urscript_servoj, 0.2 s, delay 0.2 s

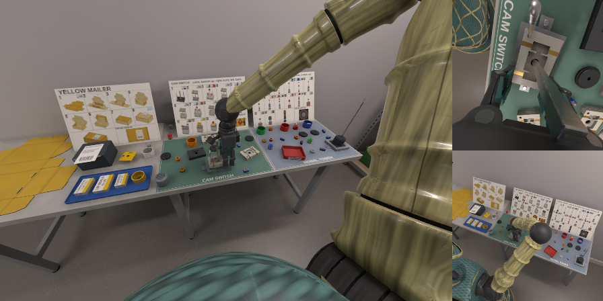R joints 151 29 21 127 -53 -46 148, 579 -207 44, 0 0 -100, 99 -14 0, 55. Torso joints 422. Base. Camera 128 -30 518, 70 -27 -66, -36 -93 0
servoj([2.6288, 0.5101, 0.3751, 2.2137, -0.9222, -0.7997, 2.5795])
rq_move(129)
set_torso([0.422])
set_base([0.000, 0.000, 0.0000])

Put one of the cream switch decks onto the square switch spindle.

servoj([2.6296, 0.5090, 0.3744, 2.2135, -0.9215, -0.8011, 2.5784])
rq_move(97)
set_base([0.000, 0.000, 0.0001])
